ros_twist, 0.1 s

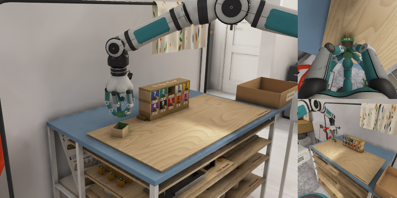R 754 196 102, 1 -5 -100, -75 66 -4, 26, tips 0 -20 146, 21 -6 147, 13 17 147, 13 -17 93, -18 -6 148. Base. Camera 83 1043 487, 51 -80 -30, -84 -54 1

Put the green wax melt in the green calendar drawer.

twist: {linear: {x: -0.002, y: -0.002, z: -0.052}, angular: {x: 0.00, y: 0.00, z: 0.00}}
gripper: {position: 0.011}
thumb: {thumb_x: 0.000, thumb_y: 0.000, thumb_z: 0.000}
index: {index_x: 0.000, index_y: 0.000, index_z: 0.000}
middle: {middle_x: 0.000, middle_y: 0.000, middle_z: 0.000}
ring: {ring_x: 0.000, ring_y: 0.000, ring_z: 0.000}
little: {little_x: 0.000, little_y: 0.000, little_z: 0.000}
cmd_vel: {linear: {x: 0.000, y: 0.000}, angular: {z: 0.00}}
